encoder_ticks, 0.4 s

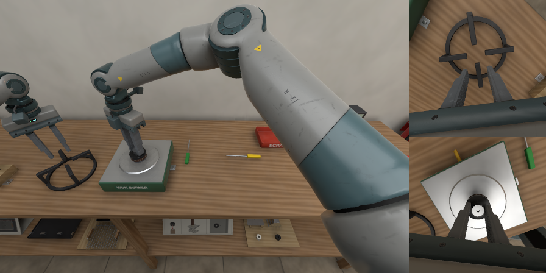R joints 112 -4 -118 74 -59 70 114, 624 111 107, 0 0 -100, -73 -68 0, 31. L joints 92 46 -89 75 -89 93 -121, 706 397 88, 0 0 -100, -50 87 0, 42. Torso joints 685. Base. Head -15 40. Camera 139 -19 540, 74 -19 -65, -25 -97 0
3325,1999,707,2894,1376,2845,3350,31,3097,2577,1035,2903,1030,3101,668,42,685,0,0,2048,1882,2505

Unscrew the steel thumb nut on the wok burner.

3310,2004,731,2890,1353,2865,3224,23,3097,2576,1035,2901,1030,3101,667,42,685,0,0,2048,1883,2505
